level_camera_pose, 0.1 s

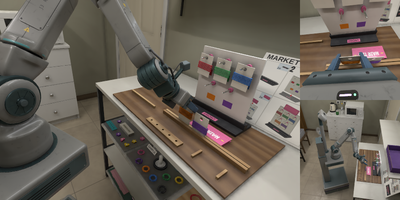R 154 310 562, 62 65 43, 56 1 -83, 58. Base. Camera 409, 2 47 88, 100 -5 0
R538578390562565543556501417058 B500500500

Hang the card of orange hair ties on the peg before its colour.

R542569394563564544556501417055
